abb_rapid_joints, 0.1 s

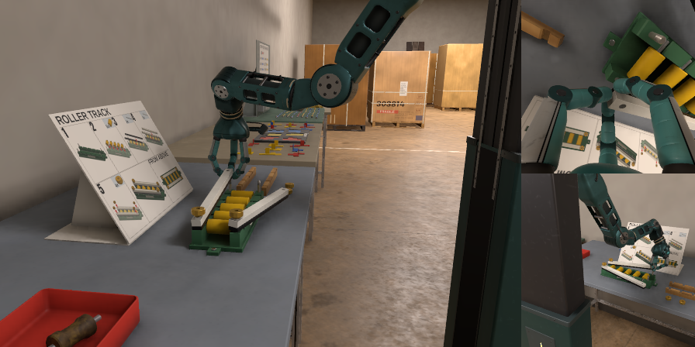R joints 20 26 72 -33 -86 -107, 502 -202 83, 4 9 -100, 6 99 9, 9, tips 0 -3 143, 15 8 151, -16 9 151. Torso joints 826. Base. Camera 346 901 349, 7 -97 -23, -100 -7 0
MoveAbsJ [20.1,25.8,72.1,-32.7,-85.8,-106.8], vmax, fine, tool0;
g_MoveTo 8.9;
Set_thumb [0.0,-3.2,143.3];
Set_index [14.7,8.5,151.0];
Set_middle [-15.7,9.1,151.0];
Set_torso [826.3];
Set_base [0.0,0.0,0.0];

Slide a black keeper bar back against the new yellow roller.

MoveAbsJ [20.4,25.3,73.2,-32.9,-86.5,-106.6], vmax, fine, tool0;
g_MoveTo 0.0;
Set_thumb [0.0,-2.1,143.5];
Set_index [-9.2,-4.9,134.4];
Set_middle [8.9,-5.1,134.7];
